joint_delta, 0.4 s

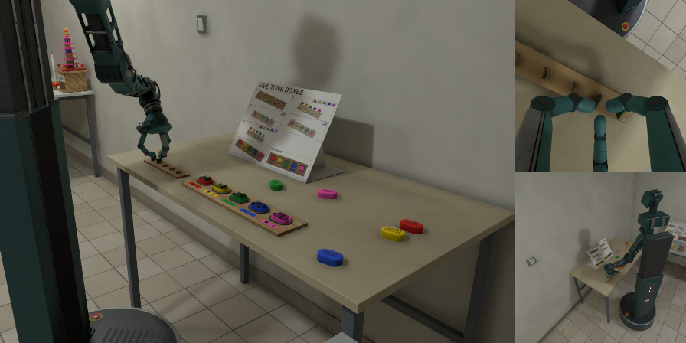R joints -87 21 56 -27 -106 -44, 149 346 30, 0 1 -100, -65 76 0, 18, tips 0 -18 137, 15 9 137, -15 9 136. Torso joints 810. Base. Camera 552 -1157 495, -4 95 -32, 100 4 0

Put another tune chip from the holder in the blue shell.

R500520428506544526501t500500500i500500500m499500500 B500500500
